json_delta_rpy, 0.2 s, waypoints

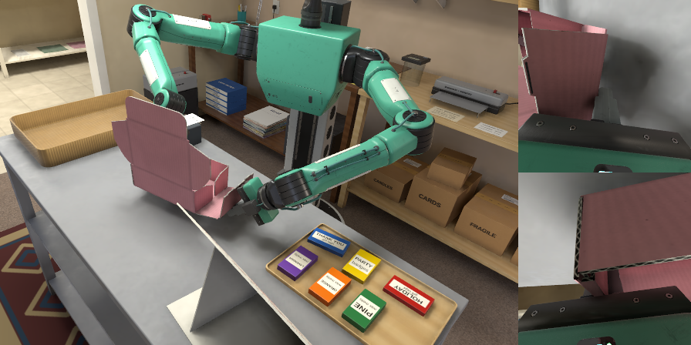R 717 -191 891, 55 -2 -84, 3 100 0, 9. L 718 106 870, 4 -76 -65, 2 65 -76, 0. Base. Camera 1412 531 1528, -75 -38 -55, -49 87 6

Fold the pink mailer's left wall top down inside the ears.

{"right": {"position": {"x": 0.3, "y": -0.6, "z": -31.6}, "rotation": {"roll": -0.2, "pitch": -0.1, "yaw": 0.0}, "grip": 0.00}, "left": {"position": {"x": 0.0, "y": -6.0, "z": -11.5}, "rotation": {"roll": -0.3, "pitch": -0.1, "yaw": 0.0}}}
